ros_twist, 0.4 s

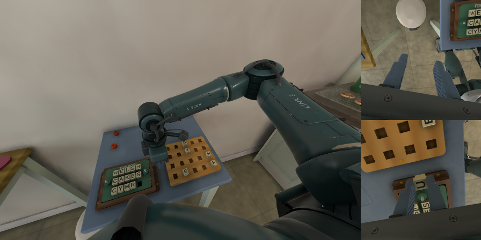R 354 -23 96, -1 -1 -100, -100 -1 1, 21. L 341 335 283, 0 1 -100, -32 -95 -1, 44. Base. Camera 110 -24 497, 72 -22 -65, -29 -96 0

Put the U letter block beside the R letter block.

right_twist: {linear: {x: -0.055, y: 0.190, z: -0.031}, angular: {x: 0.00, y: 0.00, z: 0.00}}
right_gripper: {position: 0.015}
left_twist: {linear: {x: 0.000, y: 0.000, z: 0.000}, angular: {x: 0.00, y: 0.00, z: 0.00}}
left_gripper: {position: 0.044}
cmd_vel: {linear: {x: 0.000, y: 0.000}, angular: {z: 0.000}}
